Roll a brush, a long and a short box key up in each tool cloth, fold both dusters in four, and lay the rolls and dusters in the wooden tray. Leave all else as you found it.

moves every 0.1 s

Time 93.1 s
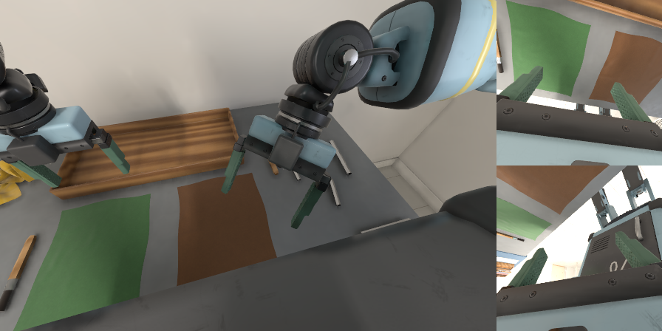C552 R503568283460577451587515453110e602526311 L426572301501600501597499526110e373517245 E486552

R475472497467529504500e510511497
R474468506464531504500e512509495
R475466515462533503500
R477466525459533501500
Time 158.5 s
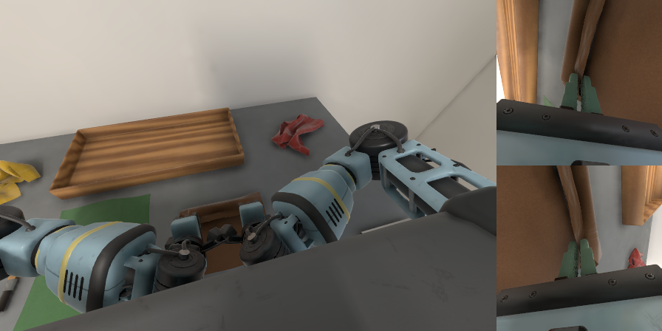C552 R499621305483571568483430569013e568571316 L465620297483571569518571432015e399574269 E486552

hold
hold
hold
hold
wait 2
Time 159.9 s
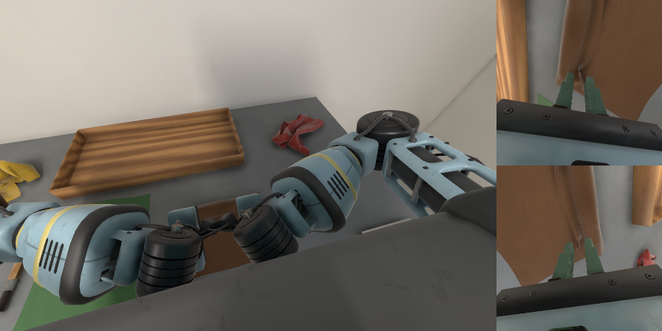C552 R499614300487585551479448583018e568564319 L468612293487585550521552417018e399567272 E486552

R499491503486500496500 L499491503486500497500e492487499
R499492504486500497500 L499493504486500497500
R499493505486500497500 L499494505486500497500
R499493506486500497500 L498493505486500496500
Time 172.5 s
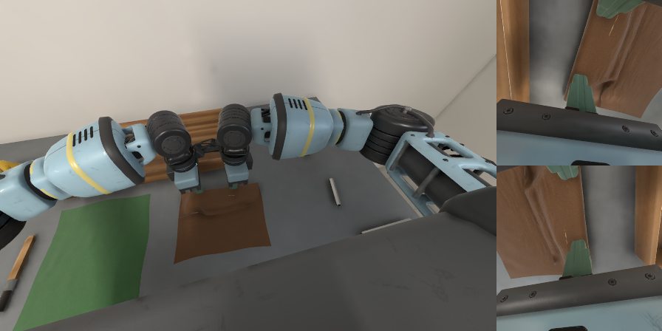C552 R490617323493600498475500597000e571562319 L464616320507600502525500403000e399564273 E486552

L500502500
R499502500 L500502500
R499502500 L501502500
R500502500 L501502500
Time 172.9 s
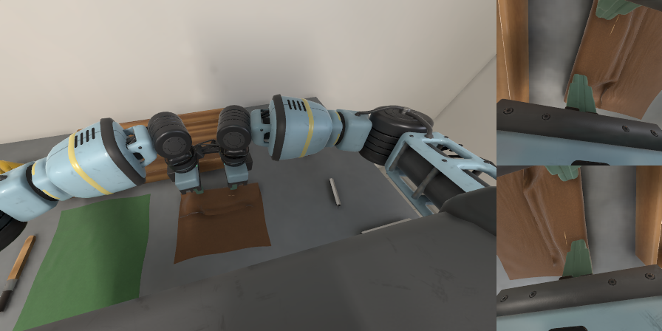C552 R490618323493600498475500597000e571563319 L465617320507600502525500403000e399565273 E486552

R500502500 L500502500
R500502500 L500502500
L500502500
R500502500 L500502500
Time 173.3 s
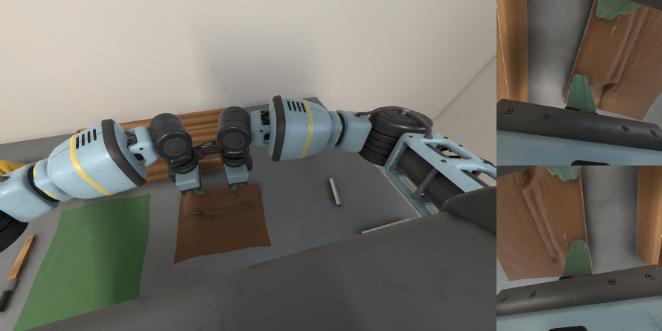C552 R490619323493600498475500597000e571563319 L465618320507600502525500403000e399565273 E486552

L500502500
R500502500 L500502500
hold
L501501500
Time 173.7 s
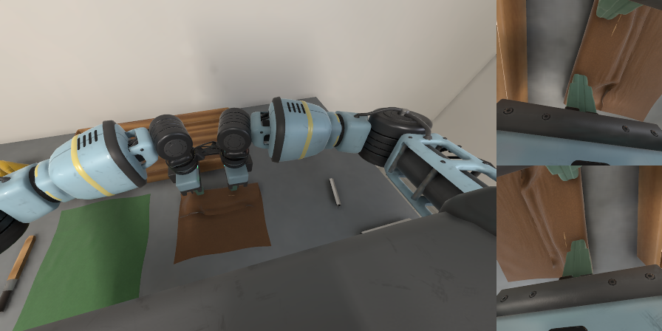C552 R490620323493600498475500597000e571564318 L464619320507600502525500403000e399565273 E486552

hold
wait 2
R500501499 L500500499
R500502497 L501501497
R501502496 L501502495
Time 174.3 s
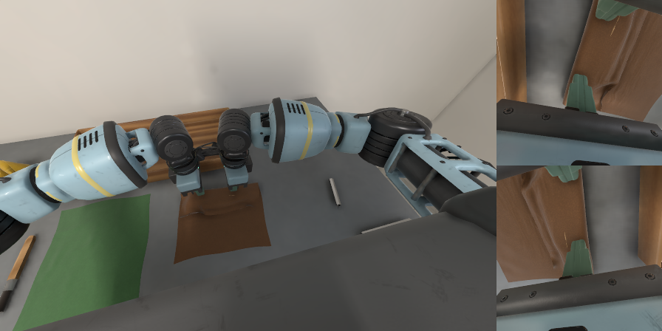C552 R490620323493600498475500597000e571564318 L465619319507600502525500403000e399566273 E486552

R501501496 L501502495
R501501496 L501502496
R501502497 L501502496
R501502497 L501502496
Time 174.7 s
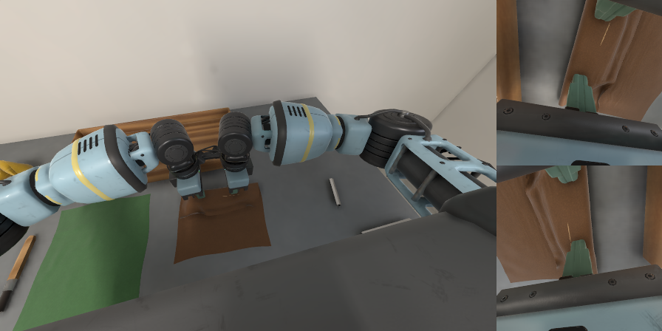C552 R490621321493600498475500597000e571564318 L465620317507600502524500403000e399566273 E486552

R501502496 L501502495
R501502496 L501502495
R501502496 L501502495
R501502496 L501502495
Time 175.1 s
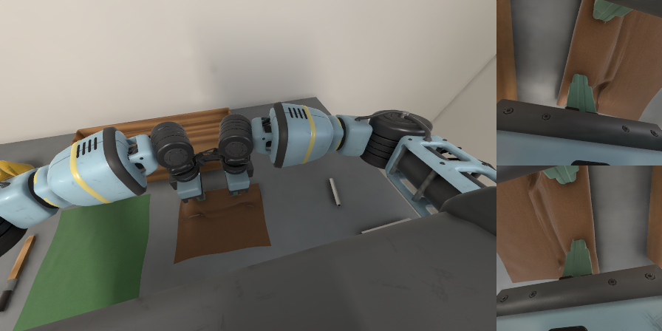C552 R490621320493600499475500597000e571565318 L466620316507600502525500403000e398567272 E486552

R502502495 L501502495
R502502495 L501502495
R502502496 L501501495
R501502496 L501502495
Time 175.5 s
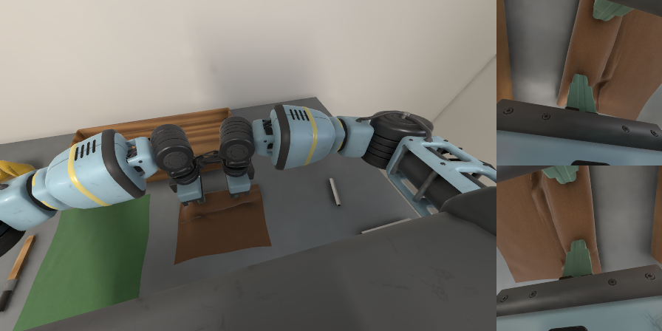C552 R491621318493600499475500597000e572565318 L466620314507600502525500403000e398567272 E486552

R501502496 L501502495
R502502496 L501502495
R502502495 L501502495
R501502495 L501502494
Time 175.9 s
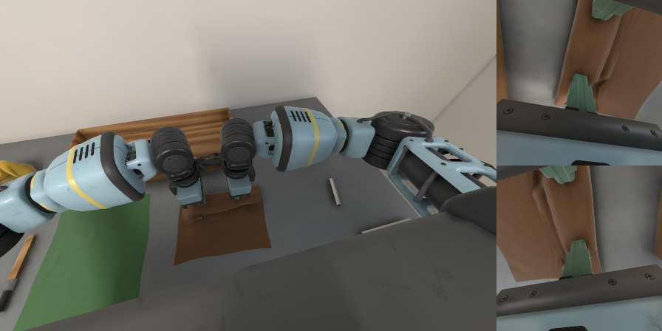C552 R491621316493600499475500597000e572565318 L467620312507600502525500403000e398567271 E486552

R501502496 L501502494
R501502497
L500502498
hold
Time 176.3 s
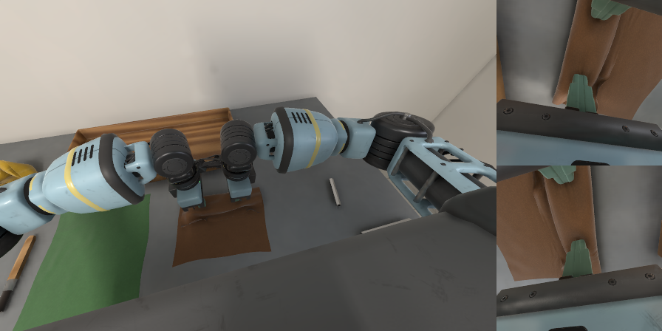C552 R492621315493600499475500597000e573565318 L467620310507600502525501403000e397568271 E486552

hold
R501498499499500500540 L499497499499500500536
R500495499499500499540 L498492499
R498491499500500499540 L496486500498500498500
R497490499500500499540 L494483501496500497500
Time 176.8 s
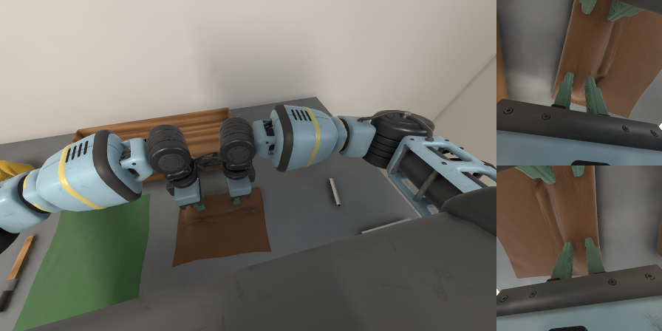C552 R491619315494600498476500597028e572564318 L466616310508600500525499403028e396566271 E486552

R496492499500500499540 L491484502492499495500
R495496499500500498534 L489486503488499493500
R494498498501500498500 L488487504486499492500
R493499498501500498500 L488487504486499492500
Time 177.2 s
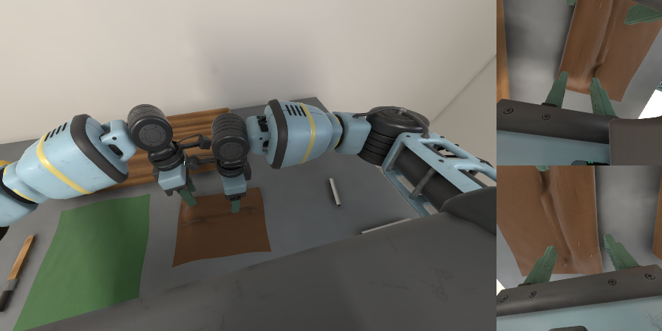C552 R489616314496600499475500597076e568563319 L462610311518597485525481405036e394564270 E486552

R493499498501500498500 L489487503487499492500
R494499498500500497500 L489487503487499493500
R495499499 L491489503489499494500
R496499499500500499500 L494492503492499495500
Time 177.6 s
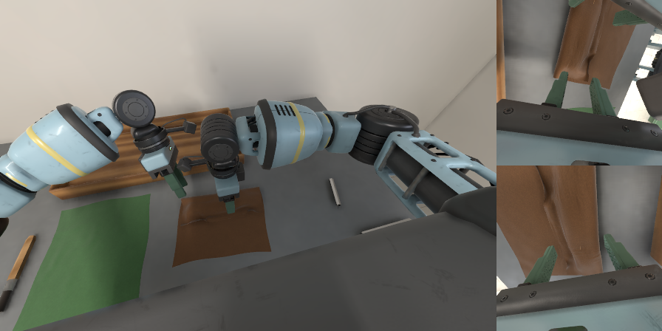C552 R487616313500600499476501597076e564562319 L457604313529590468523461411036e395564270 E486552

R498499499 L497496501
L499499500
hold
hold
hold
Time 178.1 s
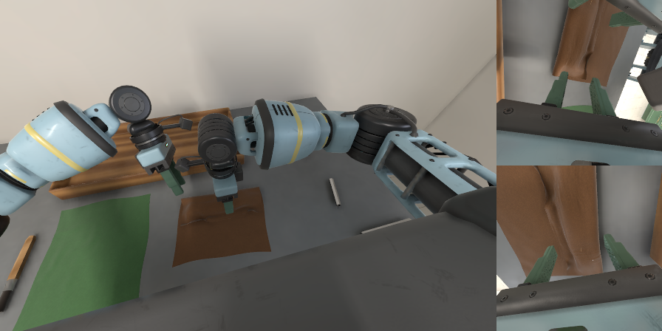C552 R486615313500600499476501597076e563562319 L456603313531588465522457412036e395564271 E486552

R497501500
R495501499
R491502498501500500500
R489503498
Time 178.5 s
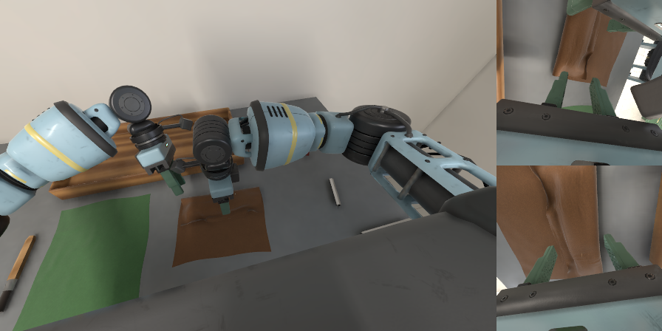C552 R483616313500600500476500597076e561562319 L456603313531588465522457412036e395564271 E486552

R490505498
R493508498
R496510499
R499511500
